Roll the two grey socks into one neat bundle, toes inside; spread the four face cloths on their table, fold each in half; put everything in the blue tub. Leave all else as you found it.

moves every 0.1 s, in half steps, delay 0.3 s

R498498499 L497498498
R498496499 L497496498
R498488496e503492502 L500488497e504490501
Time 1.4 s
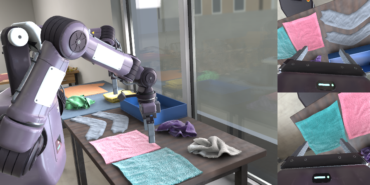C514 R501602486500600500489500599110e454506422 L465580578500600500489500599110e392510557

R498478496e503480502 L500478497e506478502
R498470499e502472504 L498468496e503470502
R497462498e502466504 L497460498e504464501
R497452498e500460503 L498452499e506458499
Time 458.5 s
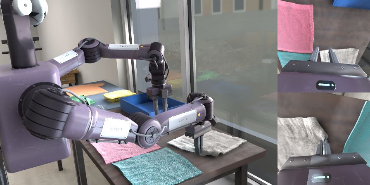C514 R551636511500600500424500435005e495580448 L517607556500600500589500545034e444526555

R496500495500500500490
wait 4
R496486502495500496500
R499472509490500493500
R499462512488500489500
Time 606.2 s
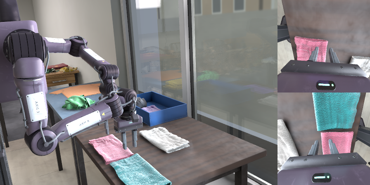C514 R480629519496600498411495455034e409590468 L457629563496600498589504545035e417526614

R498510499495500506494 L498512499495500506492
R497506498 L497506498
R492502497500500500486 L492500497499500502484
R489498495 L489500495500500500500
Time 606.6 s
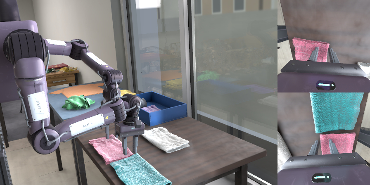C514 R480635519489599494412488455034e411590470 L457635563490599495588512546035e418530612

R487498493500500500490 L487498493501500498477
R489500495500500500492 L491498496
R491500496 L490502497
hold
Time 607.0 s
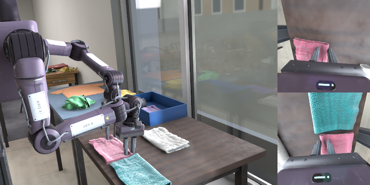C514 R478635518488599494412486455020e411590470 L456635562487599493588514545022e418530612

hold
R497500498500498500494 L496500499500500500493
R497500498500498500494 L497500500500500500493
L496502502502500501495
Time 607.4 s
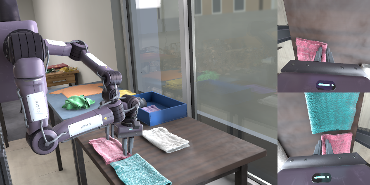C514 R477635518488599494412486455013e410590470 L454635562488599494588514545013e418531612

R498502499 L497502500502500501495
hold
L496504502500500500500
hold
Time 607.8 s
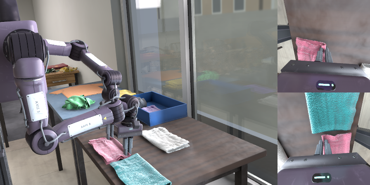C514 R477635518488599494412486454007e410590470 L454635562488599493588514545007e418530612

hold
hold
hold
hold
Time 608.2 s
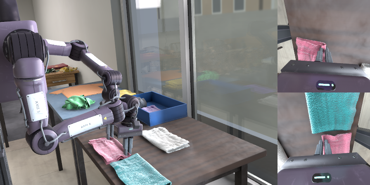C514 R477635518488599494412486454007e410590470 L454635561488599493588514545007e418530612

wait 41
R492490494502502494500 L491492499504500495500e498488506
R486478492505502489500 L484480495505500489500
R484470491507500487490 L484472495508500486500
R487466493508500486500 L486466495508500486500
R491462496508500486500 L491460496508500486500
R494458495506500485500 L492456497509500484500
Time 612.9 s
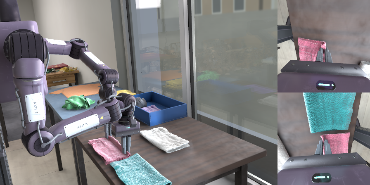C514 R476633517492600496411490455006e407590467 L453633561492600495589510545006e417528614

R494452495507500483500 L494452498509500484500
R492450497509500484500 L494450498509500484500
R495452496508500486500 L494452498509500484500
R498456499506500485500 L496456499508500486500e503468502
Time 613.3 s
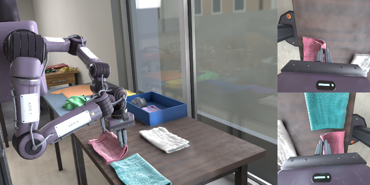C514 R474623516504600502411505455006e402589462 L451623560505600502589495545006e416524617

R502462504507500487500 L499462504505500489500e503460500
R505466511504500491500 L505468511503500492500e503456500
R512470521503502492500 L512470521504500495500e494462505
R518472530503500492500 L516472532505500494500e485476514
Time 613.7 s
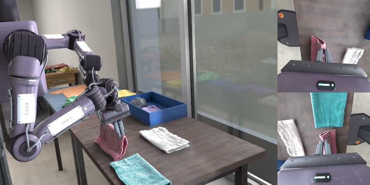C514 R473613516515599508412517455005e399588456 L450613560516598508588482545006e415518618

R522472541505500494500 L522472541503500492500e478482521
R526474549505500494500 L526474549503500492500e474482523
R530476557503500492500 L530478557504500495500e470484525
R534478562503500492500 L536478563504500495500e466486527
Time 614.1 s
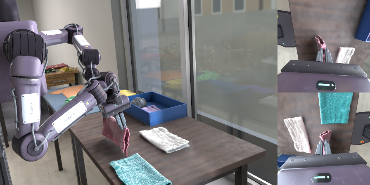C514 R476606521521597510413523456005e404589457 L454606565521597510587477544006e414510619

R539482568503500492500 L542482568503500492500e468490524
R538486567505500494500 L541486567503500492500
R523492539 L524492542
R506496512
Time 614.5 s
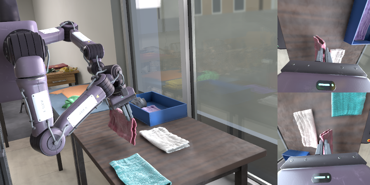C514 R483602533525596512414527457005e416590465 L460602577524596512586473543006e407506625

hold
L497496493503500500500
L500498497
hold
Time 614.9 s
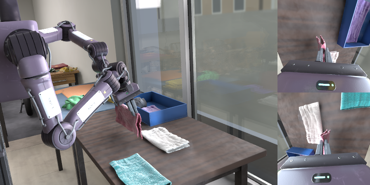C514 R488600542527595514415530457005e423589471 L466600586528595513585470543006e402505628

hold
L498500499
R500500497 L498500499
R500500497
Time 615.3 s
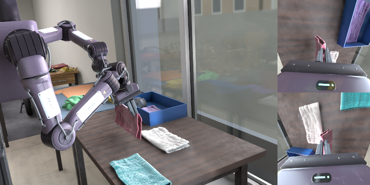C514 R488600542527595514415530457005e423589471 L466600586527595514585469543006e403505628

hold
hold
R498498499
hold
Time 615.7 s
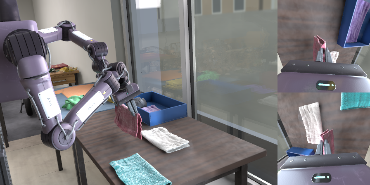C514 R488600542527595514415530457005e423589471 L466600586528595514585469543006e403505628

hold
hold
hold
hold
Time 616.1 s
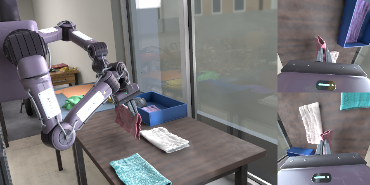C514 R488600542527595514415530457005e423589471 L466600586527595514585469543006e403505628

hold
hold
hold
hold
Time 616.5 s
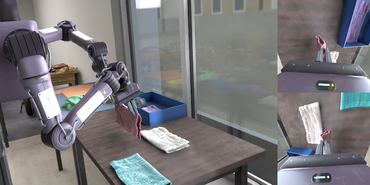C514 R488600542527595514415530457005e423589471 L466600586527595514585469543006e403505628

hold
hold
hold
hold
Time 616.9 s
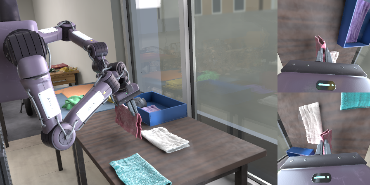C514 R488600542527595514415530457005e423589471 L466600586527595514585469543006e403505628

hold
hold
hold
hold
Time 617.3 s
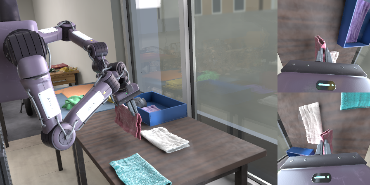C514 R488600542527595514415530457005e423589471 L466600586527595514585469543006e403505628

hold
hold
hold
hold
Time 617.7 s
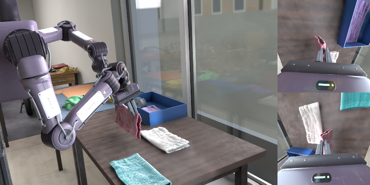C514 R488600542527595514415530457005e423589471 L466600586527595514585469543006e403505628

hold
hold
hold
hold
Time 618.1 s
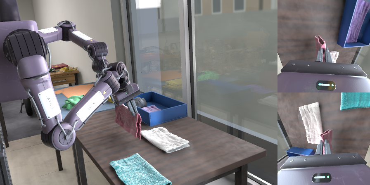C514 R488600542527595514415530457005e423589471 L466600586527595514585469543006e403505628

B500502500
B500510500
B501522500
R496498505500500497500 B501534500
B501544501
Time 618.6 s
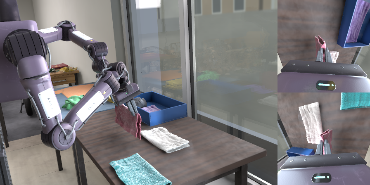C514 R488600542527595514415530457005e423589471 L466600586527595514585469543006e403505628

B501551501
B501555501
B501555501
B501551501
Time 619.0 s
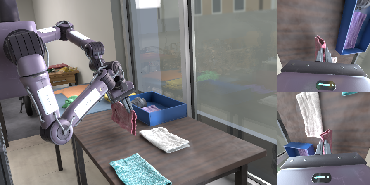C514 R483600555527595514415531457005e418588483 L461600598527595514585469543006e397505640

B501544500
B501535500
B500525501
B500513501
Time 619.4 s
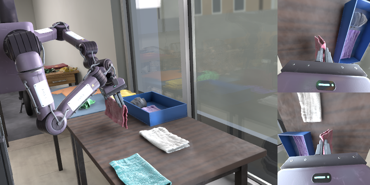C514 R470600580528595514415531457005e407589505 L448601624528595514585469543006e386505662

hold
hold
hold
hold
